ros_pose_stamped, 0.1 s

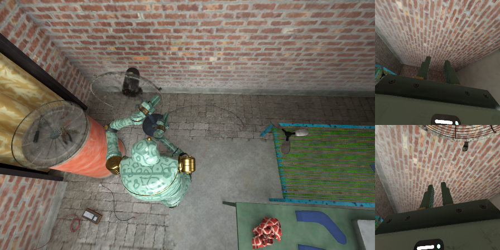R 530 -48 1060, 95 -31 3, 14 49 86, 19. L 516 -24 1350, 78 -62 1, 1 2 100, 34. Base. Camera -149 -285 2359, 40 4 -91, 0 -100 -4
right_pose: {position: {x: 0.5301, y: -0.0481, z: 1.0599}, orientation: {x: 0.436, y: 0.545, z: 0.253, w: 0.670}}
right_gripper: {position: 0.0189}
left_pose: {position: {x: 0.5155, y: -0.0238, z: 1.3496}, orientation: {x: 0.630, y: 0.314, z: 0.301, w: 0.643}}
left_gripper: {position: 0.0338}
base: {forward: 0.0000, left: 0.0000, turn_left: 0.000}

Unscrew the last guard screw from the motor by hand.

right_pose: {position: {x: 0.5313, y: -0.0488, z: 1.0593}, orientation: {x: 0.436, y: 0.545, z: 0.253, w: 0.670}}
left_pose: {position: {x: 0.5172, y: -0.0248, z: 1.3490}, orientation: {x: 0.631, y: 0.314, z: 0.301, w: 0.642}}
base: {forward: -0.0060, left: 0.0047, turn_left: 0.014}
